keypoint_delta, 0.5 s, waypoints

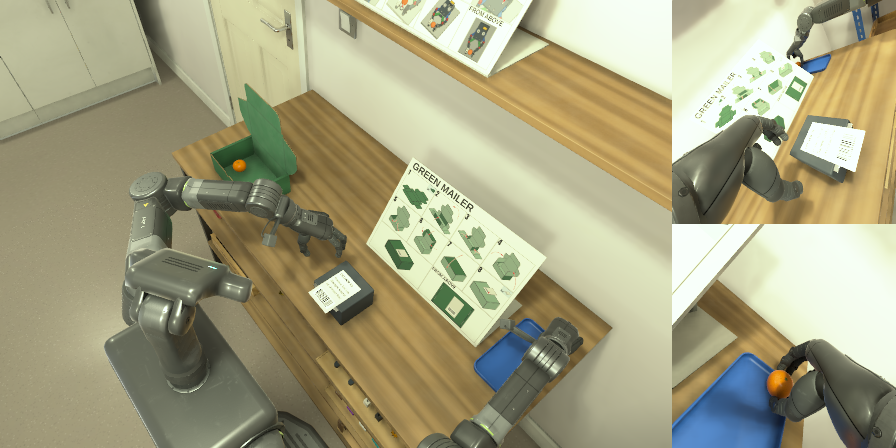R 526 1080 504, 18 97 18, 69 -26 67, 36, tips 15 19 124, 24 71 125, 6 70 125, -10 43 56, -22 41 51. L -38 956 689, 13 99 0, -99 13 4, 65, tips 15 -7 124, 24 -86 125, 6 -87 125, -10 -41 66, -22 -39 59. Base. Camera 1932, 0 78 63, 100 0 0

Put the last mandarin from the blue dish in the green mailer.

R460430479510497512490503492t501510498i500495498m500494498r500500500l500500500 L500500500495500499504499499t500500500i500500500m500500500r500500500l500500500 B500499500
